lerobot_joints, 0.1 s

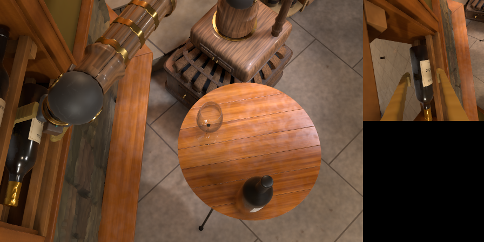R joints -13 29 52 -33 89 -25, 997 54 1402, 28 -49 -83, -51 66 -56, 96. Camera 990 539 2320, -25 -23 -94, -67 74 0
{"j1.pos": -13.3, "j2.pos": 28.5, "j3.pos": 52.1, "j4.pos": -32.7, "j5.pos": 88.5, "j6.pos": -25.4, "grip.pos": 69}

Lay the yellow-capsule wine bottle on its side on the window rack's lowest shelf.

{"j1.pos": -14.7, "j2.pos": 28.0, "j3.pos": 50.9, "j4.pos": -33.0, "j5.pos": 90.7, "j6.pos": -25.2, "grip.pos": 69}
